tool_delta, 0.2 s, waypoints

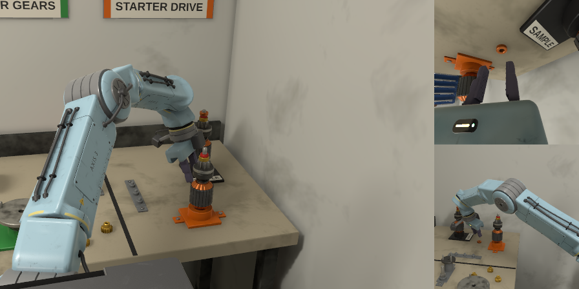R -4 626 1219, 34 93 -12, 35 -1 94, 32. Camera 688, 3 41 91, 100 -8 0

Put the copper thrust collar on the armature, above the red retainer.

R501503512500498497500
